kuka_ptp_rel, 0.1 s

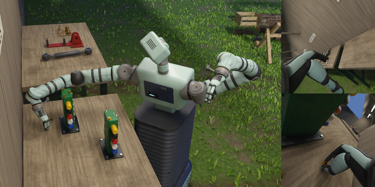R joints 59 77 -37 51 149 -97 -52, 574 -502 12, 0 1 -100, 45 89 1, 2, tips 13 29 104, 14 50 105, 6 37 56. L joints 81 136 -24 118 136 -73 49, 421 361 400, 33 0 -94, -94 0 -33, 81, tips 13 11 103, 20 -88 105, 5 -90 105. Torso joints 121. Base. Camera 1702 627 1157, -78 -37 -51, -45 89 4

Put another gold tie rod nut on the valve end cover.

R: PTP_REL {A1 0.64, A2 0.55, A3 0.05, A4 0.33, A5 0.35, A6 -0.82, A7 1.02}
R: GRIP(0.0)
R: SET_middle({middle_x 0.0, middle_y 0.1, middle_z -1.4})
L: PTP_REL {A1 0.05, A2 0.01, A3 -0.06, A4 0.00, A5 0.01, A6 0.01, A7 -0.03}
